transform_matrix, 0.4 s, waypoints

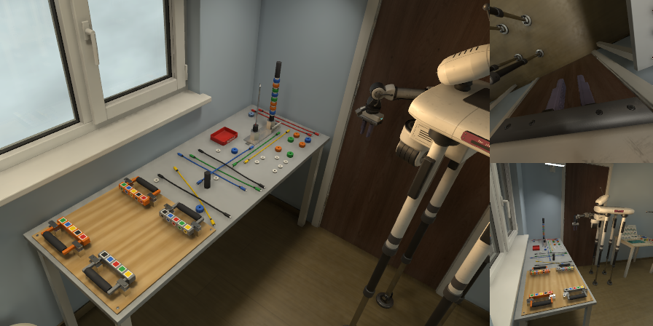R 537 -139 216, -1 -1 -100, 100 0 -1, 24. Base. Camera -255 1367 1155, 59 -54 -60, -63 -77 7
matrix: -0.005 1.000 -0.008 0.537 1.000 0.005 -0.006 -0.139 -0.006 -0.008 -1.000 0.216; gripper: 0.024
base: 0.000 0.000 0.000

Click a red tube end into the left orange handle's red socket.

matrix: 0.558 0.830 -0.004 0.547 0.830 -0.558 -0.004 -0.139 -0.006 -0.001 -1.000 0.192
